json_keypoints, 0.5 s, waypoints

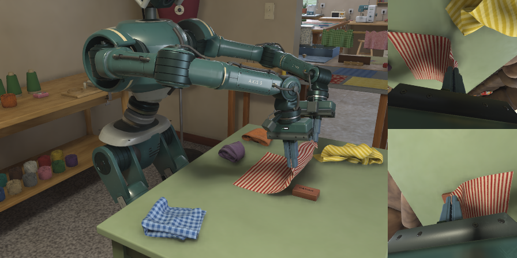R 561 -71 916, 16 2 -99, -99 0 -16, 2. L 547 168 901, 14 -47 -87, 98 -3 17, 2. Base. Camera 849 -977 1362, -52 78 -35, 83 55 -2
{"right": {"points": [541.0, -72.9, 1034.2, 571.5, -70.7, 917.6, 549.9, -70.6, 914.0]}, "left": {"points": [531.1, 223.8, 1006.0, 558.5, 167.4, 903.1, 536.4, 168.2, 899.2]}, "base": [0.0, 0.0, 0.000]}

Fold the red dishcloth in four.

{"right": {"points": [559.8, -73.4, 1022.8, 587.0, -71.1, 905.5, 567.2, -71.0, 902.7]}, "left": {"points": [548.3, 224.3, 996.0, 574.1, 168.0, 892.5, 550.3, 168.6, 889.0]}, "base": [0.0, -0.1, 0.000]}
